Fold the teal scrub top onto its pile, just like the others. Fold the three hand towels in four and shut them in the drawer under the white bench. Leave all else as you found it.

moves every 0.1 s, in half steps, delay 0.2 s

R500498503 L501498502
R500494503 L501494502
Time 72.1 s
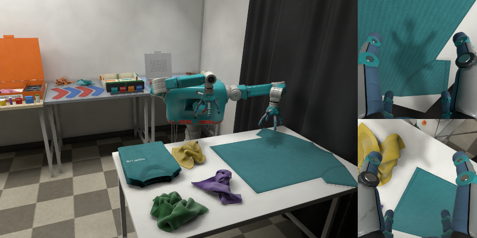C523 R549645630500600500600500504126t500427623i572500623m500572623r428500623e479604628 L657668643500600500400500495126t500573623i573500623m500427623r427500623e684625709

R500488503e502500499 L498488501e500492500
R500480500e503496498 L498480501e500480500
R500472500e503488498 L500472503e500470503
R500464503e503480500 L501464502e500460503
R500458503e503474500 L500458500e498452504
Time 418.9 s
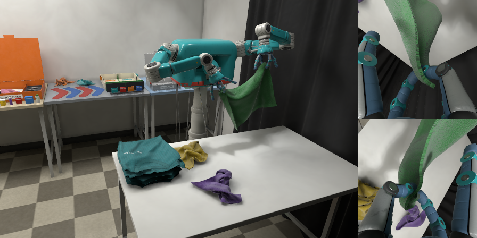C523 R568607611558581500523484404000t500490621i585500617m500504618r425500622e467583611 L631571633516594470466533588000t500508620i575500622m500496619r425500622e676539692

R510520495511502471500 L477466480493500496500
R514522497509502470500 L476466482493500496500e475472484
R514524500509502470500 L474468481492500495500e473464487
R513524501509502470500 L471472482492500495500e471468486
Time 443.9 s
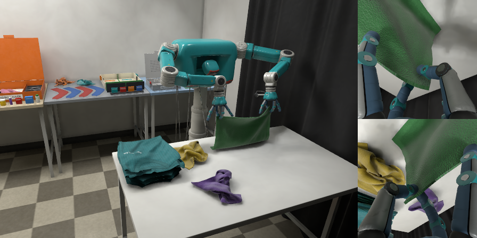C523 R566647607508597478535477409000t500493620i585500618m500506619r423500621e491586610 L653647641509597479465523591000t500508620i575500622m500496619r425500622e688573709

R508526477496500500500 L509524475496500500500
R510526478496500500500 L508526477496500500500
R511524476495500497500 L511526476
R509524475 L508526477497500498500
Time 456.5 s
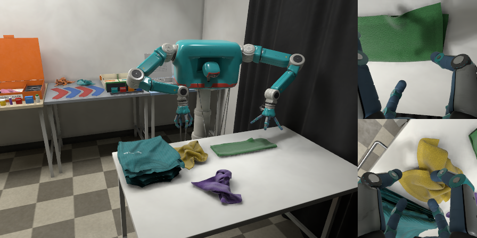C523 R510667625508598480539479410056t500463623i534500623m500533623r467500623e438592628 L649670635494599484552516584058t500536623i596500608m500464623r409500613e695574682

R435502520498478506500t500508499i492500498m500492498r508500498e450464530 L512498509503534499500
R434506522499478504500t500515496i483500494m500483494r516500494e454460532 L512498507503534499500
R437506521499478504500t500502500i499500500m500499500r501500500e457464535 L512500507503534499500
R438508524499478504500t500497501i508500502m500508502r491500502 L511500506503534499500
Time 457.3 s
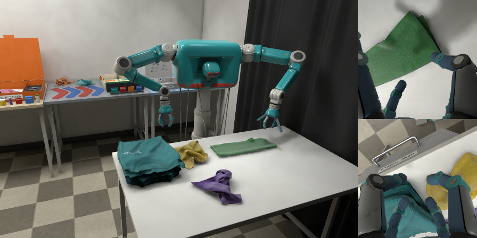C523 R482670634508598481567481428048t500468623i530500623m500530623r470500623e418578644 L654671638489599493586513549058t500536623i596500608m500464623r409500613e695570682

R461510518499486504500 L506500502501520498500
R472506513499492502500 L503500503500514500500
R482504508499496502500 L501500503500508500500
L502498501500504500500
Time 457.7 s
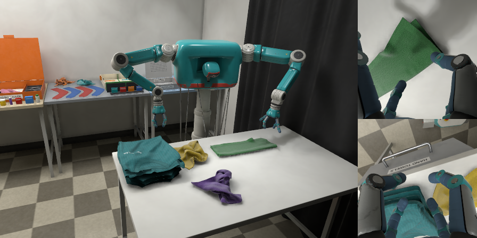C523 R473673639507598481574482436050t500468623i532500623m500531623r469500623e414574650 L655672639488599495593512535058t500536623i596500608m500464623r409500613e695568681

L500498500
hold
hold
hold
hold
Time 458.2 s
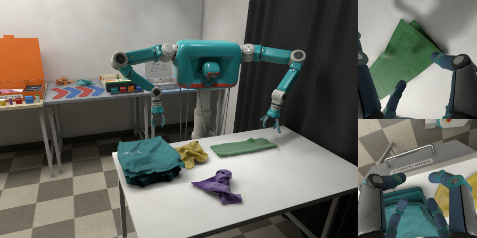C523 R473673639507598481575482436050t500468623i532500623m500532623r469500623e414574650 L655672639488599496593512534058t500536623i596500608m500464623r409500613e695568681

R500498500
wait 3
R500504500e498508506 L499502502e503514503
R500516500e492532521 L500516500e504538517
R502532501e488554532 L499534502e505560521
R501542503e490562533 L499544502e504566518
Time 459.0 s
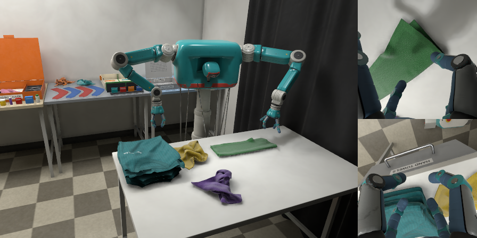C523 R473674638507598481575482436050t500468623i532500623m500532623r469500623e413577652 L655673638488599496593512534058t500536623i596500608m500464623r409500613e695572682

R499538502e493552523 L500536500e503556514
R498534499e493546519 L502532501e501550513
R500530500e493544519 L502530501e502548511
R501534503e494550521 L499534502e501554513
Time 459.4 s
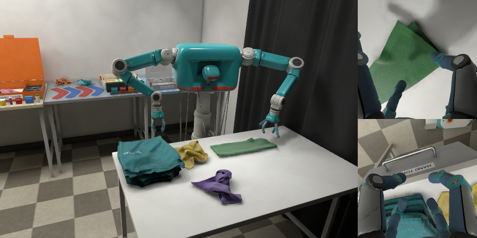C523 R473683638507598481575482436050t500468623i532500623m500532623r469500623e411589657 L655681638489599496593512534058t500536623i596500608m500464623r409500613e696584686

R500532500e493550523 L499532502e501554515
R500522500498500499500e493542525 L500522500e504548518
Re493524519 Le503530514
hold
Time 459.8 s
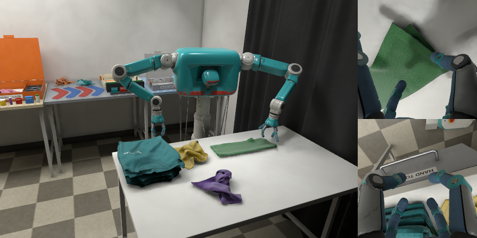C523 R473690638507598481575482436050t500468623i532500623m500532623r469500623e410599662 L655689639488599496593512534058t500536623i596500608m500464623r409500613e696595689

hold
hold
hold
L502508501
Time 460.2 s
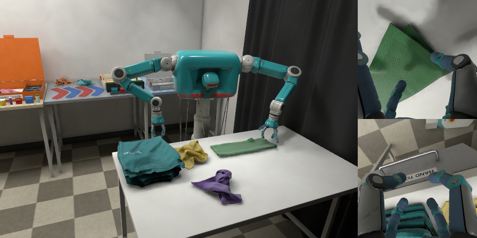C523 R473690638507598480575482436050t500468623i532500623m500532623r469500623e410600663 L655689638489599496593512534058t500536623i596500608m500464623r409500613e696596690

L506518502
L506524502
L506524500
L502522501
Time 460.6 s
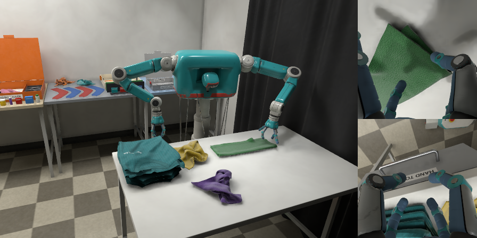C523 R473690638507598480575482436050t500468623i532500623m500532623r469500623e410600663 L655692639488599496593512534058t500536623i596500608m500464623r409500613e696598690

L502522501
L500522500
L500520500
L499512502
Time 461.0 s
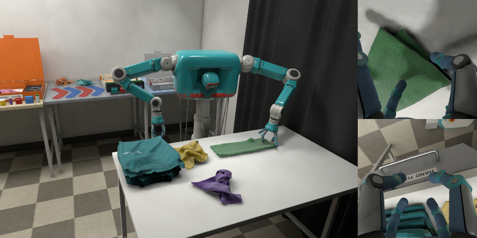C523 R473690638507598480575482436050t500468623i532500623m500532623r469500623e410600663 L656697638489599496593512534058t500536623i596500608m500464623r409500613e695602689

Lt500498500m500503500r495500496
Lt500496500i499500501m500507499
Lt500489497i495500504m500517495r498500498
Lt500485496m500521493r503500502
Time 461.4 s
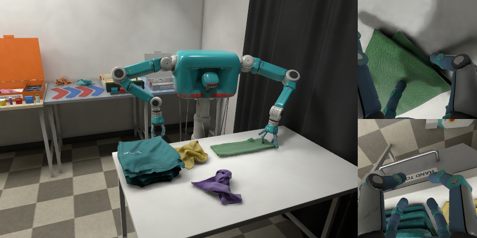C523 R473690639507598480575482436050t500468623i532500623m500532623r469500623e410600663 L656699638489599496593511534056t500534623i596500608m500465623r407500612e695602689

Lt500488497i495500504m500516495r506500505
Lt500495500i495500504m500506499r505500504
Lt500500502i495500504m500499503r505500504
Li494500504m500497503r505500503
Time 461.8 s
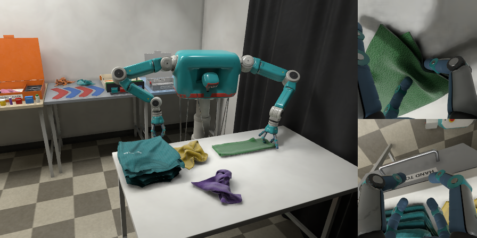C523 R473690638507598480575482436050t500468623i532500623m500532623r469500623e410600663 L656700638489599496593512534024t500521619i591500612m500483618r409500613e695603689

Lt500502502i497500502m500496503r503500502
Lt500505502i503500498m500493503r497500498
Lt500509502i509500493m500490503r491500493
Lt500510502i509500493m500489502
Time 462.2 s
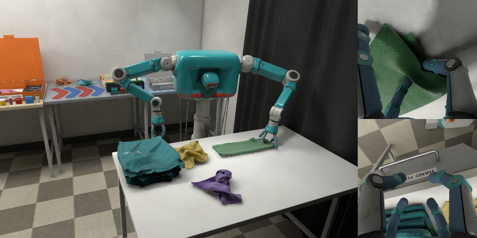C523 R473690638507598480575482436050t500468623i532500623m500532623r469500623e410600663 L656699638488599496593512534027t500521621i587500616m500480621r413500616e695603689

Lt500510502m500490502
Lt500509502m500491501
Lt500509502m500493501r498500498
Lt500509502i501500499
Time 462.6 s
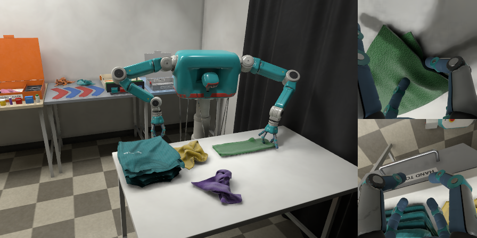C523 R473690638507598480575482436050t500468623i532500623m500532623r469500623e410600663 L656699638488599496593512534043t500527622i595500609m500470623r408500612e695603689

Lt500501501m500504500r496500496
Lt500490497i497500502m500518494r497500497
Lt500481493i495500504m500530487r499500499
Lt500478490i495500504m500532483r502500502
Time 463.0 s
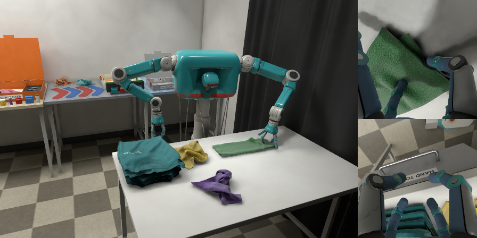C523 R473690638507598480575482436050t500468623i532500623m500532623r469500623e410600663 L656699638489599496593512534045t500528622i596500609m500469623r409500613e695603689

Lt500487495i495500504m500518492r504500503
Lt500497500i495500503m500505500r502500502
Lt500502502i499500501m500498503r500500499
L500498500t500508504i504500497m500490506r495500496
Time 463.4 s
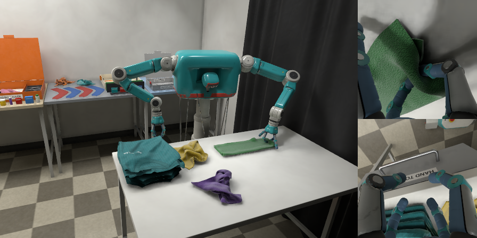C523 R473690638507598480575482436050t500468623i532500623m500532623r469500623e410600663 L656700639489599496593512534006t500511617i590500613m500492614r412500615e695603689

Lt500511504i506500495m500484508r493500494
Lt500510504i506500495m500483507r491500493
Lt500519504m500494504
Lt500516502i499500501m500520497r497500497
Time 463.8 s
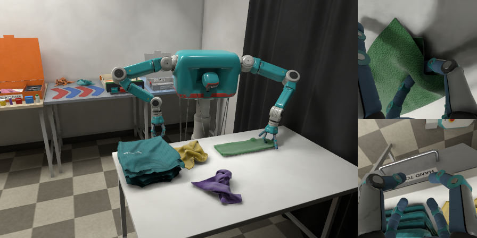C523 R473690638507598480575482436050t500468623i532500623m500532623r469500623e410600663 L656699638488599496593512534025t500520621i593500610m500482621r409500613e695603689

Lt500512502i498500502m500520498r498500498
Lt500503501i499500501m500508499r498500498
Lt500497501i502500498m500488502
Lt500495501m500490502
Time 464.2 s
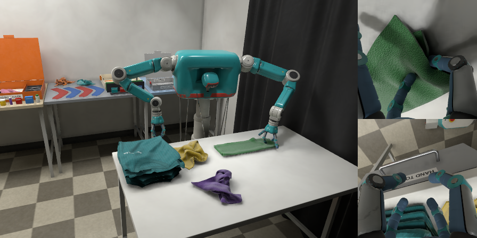C523 R473690638507598480575482436050t500468623i532500623m500532623r469500623e410600663 L656699638489599495593512534021t500529622i594500611m500495621r408500612e695603689

Lt500498500i501500500m500505499
Lt500495498i497500503m500515495r501500500
Lt500491496i495500504m500522490r503500502
Lt500486493i495500504m500523485r504500503
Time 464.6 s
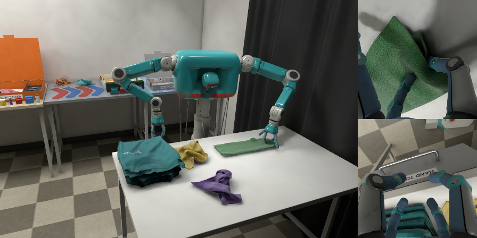C523 R473690639507598480575482436050t500468623i532500623m500532623r469500623e410600663 L656699638489599496593512534021t500525622i596500609m500490621r407500611e695603689

Lt500490496i495500504m500515491r503500503
Lt500495498i495500504m500508496r502500501
Lt500491497i494500504m500513492r501500501
Lt500490496i494500504r502500501
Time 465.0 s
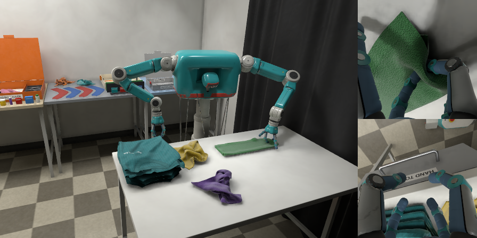C523 R473690638507598480575482436050t500468623i532500623m500532623r469500623e410600663 L656699638489599496593512534005t500521620i590500614m500502617r414500617e695603689

Lt500483492i494500504m500520483r504500502
Lt500481490i494500503m500522480r503500502
Lm500522480r504500502
Lt500481490i497500502r504500502
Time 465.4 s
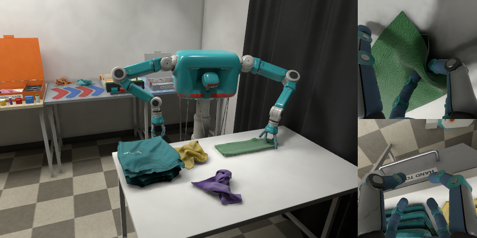C523 R473690638507598480575482436050t500468623i532500623m500532623r469500623e410600663 L656699638489599496593512534004t500520621i583500618m500503618r417500618e695603689

Li496500502m500523479r502500501
Lr502500501
Li498500501r503500501
Lt500481489i499500500r502500501
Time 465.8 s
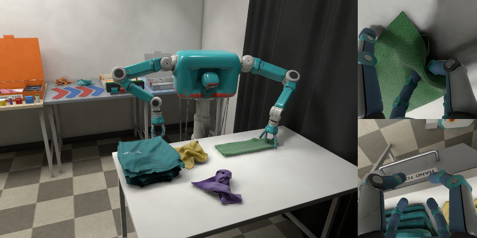C523 R473690638507598480575482436050t500468623i532500623m500532623r469500623e410600663 L656699638489599496593512534003t500520621i578500621m500503618r420500620e695603689

Li499500500r502500501
Lr502500501
Li499500500
hold
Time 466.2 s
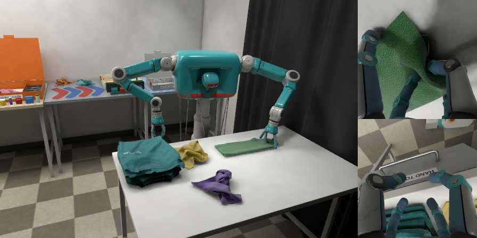C523 R473690638507598480575482436050t500468623i532500623m500532623r469500623e410600663 L656699638489599496593512534003t500520621i576500622m500503618r422500621e695603689

hold
L499494502501500498500
L499484502
L498474499501500496500
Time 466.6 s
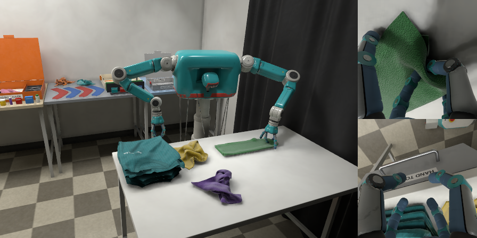C523 R473690638507598480575482436050t500468623i532500623m500532623r469500623e410600663 L656699638489599496593512534003t500520621i575500622m500503618r424500622e695603689

L494464498502500494500
L491456496503500493500
L487452495503500493500
L485452494503500493500
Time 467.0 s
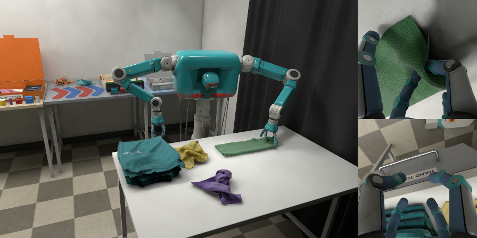C523 R473690638507598480575482436050t500468623i532500623m500532623r469500623e410600663 L655694638492600497594508534003t500520621i575500622m500504618r424500622e695599688

L483454494503500493500
L478454492502500494500
L473456492502500494500
L471460491503500493500
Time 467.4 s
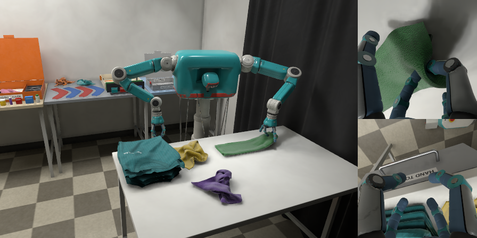C523 R473690638507598480575482436050t500468623i532500623m500532623r469500623e410600663 L651683637498600499594502534003t500520621i575500622m500504618r424500622e695596685

L469462491503500493500
L466464489502500494500
L464468489502500494500
L462470488503500493500
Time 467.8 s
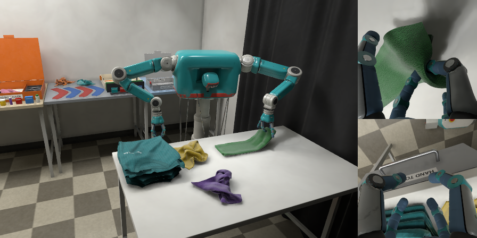C523 R473690638507598480575482436050t500468623i532500623m500532623r469500623e410600663 L646676635503600501594497534002t500520621i575500622m500504618r424500622e693596679

L460474487503500493500
L458476486503500493500
L456478486503500493500
L456480486503500493500
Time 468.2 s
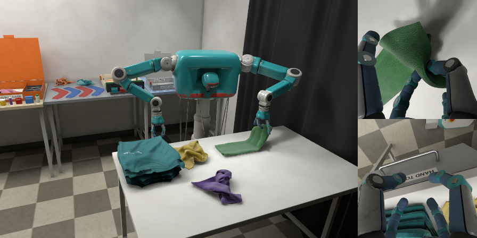C523 R473690638507598480575482436050t500468623i532500623m500532623r469500623e410600663 L636669631508600503594491534002t500520621i575500622m500504618r424500622e689597670

L456484486503500493500
L457486484503500493500
L454490485503500493500
L454494485503500493500
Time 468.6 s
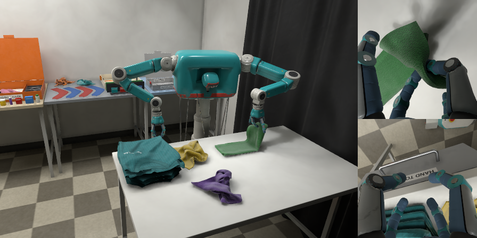C523 R473690638507598480575482436050t500468623i532500623m500532623r469500623e410600663 L628667628513599505593486534002t500520621i575500622m500504618r424500622e681600660

L454498485502500494500e455506455
L454502485502500494500
L454506485503500493500
L454510485503500493500
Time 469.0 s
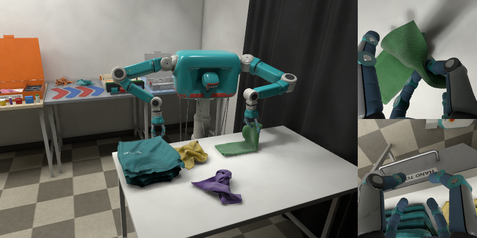C523 R473690638507598480575482436050t500468623i532500623m500532623r469500623e410600663 L617666624519598507592480534002t500520621i575500622m500505618r424500622e672601651

L454512485503500493500
L456514486502502494500
L458516486502502494500
L458518486501500492500
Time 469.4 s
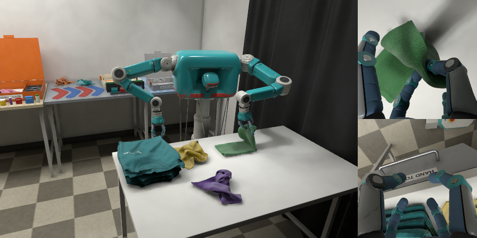C523 R473690638507598480575482436050t500468623i532500623m500532623r469500623e410600663 L609669621523597509591475533002t500520621i575500622m500505618r424500622e661605643

L458520486501500492500
L460522487503500493500
L462526488504500491500
L464528489504500491500
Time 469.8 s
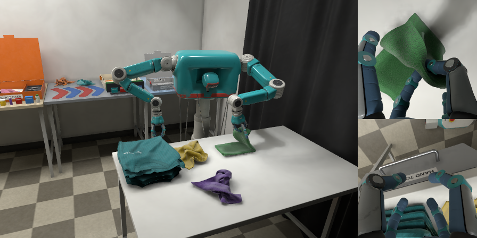C523 R473690638507598480575482436050t500468623i532500623m500532623r469500623e410600663 L599674618530595511589468532002t500520621i575500622m500505617r424500622e649608639

L466530489503500493500
L472530489503500493500
L477528493500500494500
L484520496500500496500
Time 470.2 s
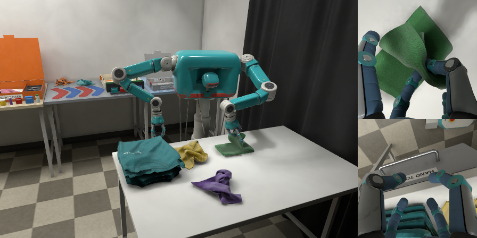C523 R473690638507598480575482436050t500468623i532500623m500532623r469500623e410600663 L593680615535593514587463531002t500521622i575500622m500505617r424500622e637612636

L490512498501500498500
L494504500501500498500
L497500501
L500498500
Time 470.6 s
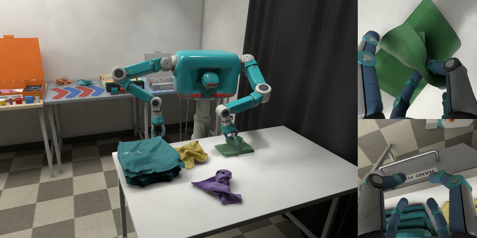C523 R473690638507598480575482436050t500468623i532500623m500532623r469500623e410600663 L590684614538591515586460531002t500521622i575500622m500505617r424500622e632614636

hold
hold
hold
L494506500501500496500
L486516497504500491500
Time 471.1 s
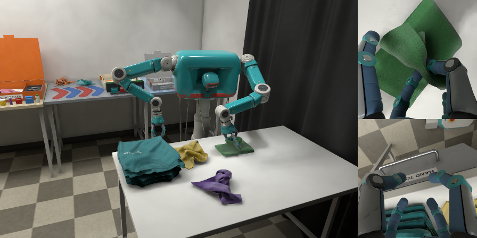C523 R473690638507598480575482436050t500468623i532500623m500532623r469500623e410600663 L590684614538591514586459531002t500521622i575500622m500505617r424500622e632614636

L482520496504500489500
L484520496504500489500
L484520496504500489500
L484520496504500489500
